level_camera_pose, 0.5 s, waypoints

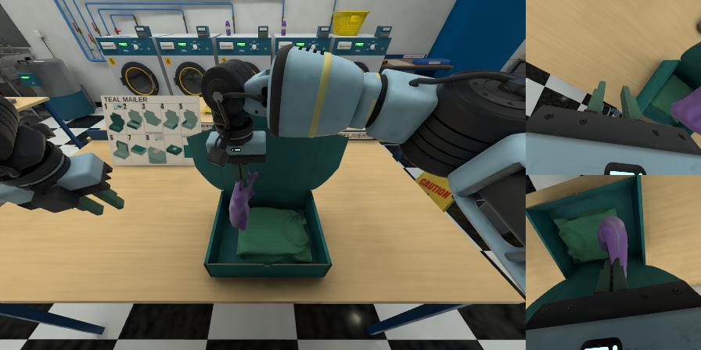R -48 291 300, 1 100 0, -100 1 0, 3. L -315 284 222, 0 97 25, 94 -8 33, 28. Base. Head 0 42. Camera 514, 0 67 74, 100 0 0
R488573325501600500400501500003 L421571306500597525594492533028 B500500500 E500500

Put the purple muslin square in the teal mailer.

R485579321489599500401489500004
